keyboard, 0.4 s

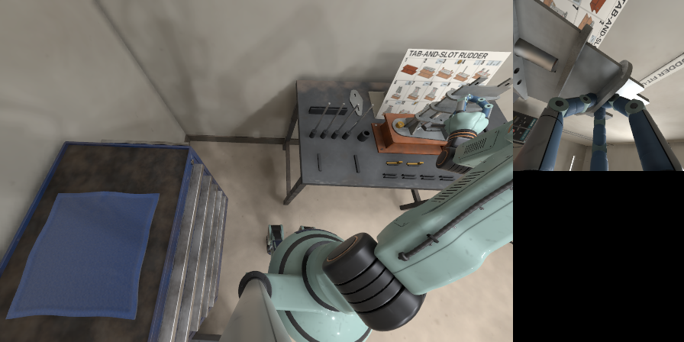R 734 459 446, 45 -8 89, -7 -100 -5, 1, tips 0 -11 145, 5 6 144, -5 5 144. Base. Camera 1501, 0 93 37, 100 0 0

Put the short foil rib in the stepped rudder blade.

> x1 thumb 0 -24 15 index 24 17 22 middle -25 16 21
